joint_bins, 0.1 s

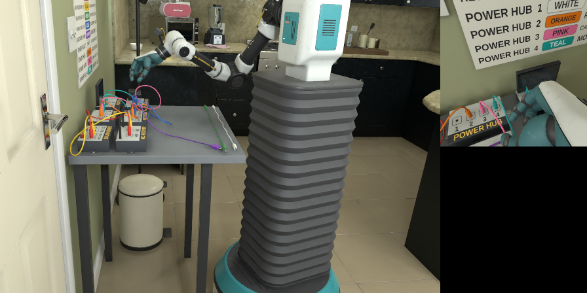R joints 10 31 112 15 -73 78, 532 -375 1026, 48 38 -79, 59 -81 -3, 9, tips 15 29 124, 15 64 125, 6 43 74, -10 40 66, -22 39 60. Torso joints 415. Base. Camera 943 1206 1338, -43 -84 -34, -90 44 6

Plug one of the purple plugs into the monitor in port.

132 117 127 110 119 134 25 128 128 128 128 128 128 128 128 128 128 128 128 128 128 128 128 128 128 128
